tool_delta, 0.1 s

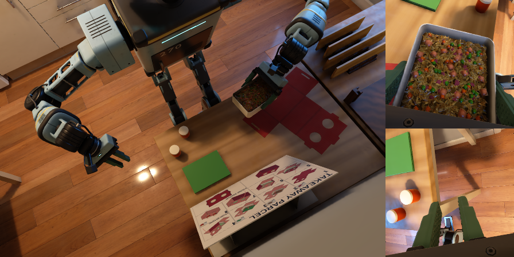R -350 895 267, 47 87 -12, -78 35 -52, 24. L 132 932 523, -61 67 -43, -57 0 82, 105. Base. Camera 1038, -10 91 39, 99 11 0

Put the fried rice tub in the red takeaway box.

R500500500500500500500 L469488461504500497494 B500500500
